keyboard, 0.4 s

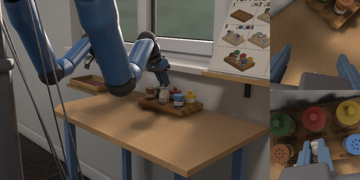R 126 321 1370, 36 86 35, 69 0 -72, 14. L -89 326 1525, 61 79 -12, -19 0 -98, 88. Base. Camera 447, 0 25 97, 100 1 0

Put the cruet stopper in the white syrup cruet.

R> f6 x14
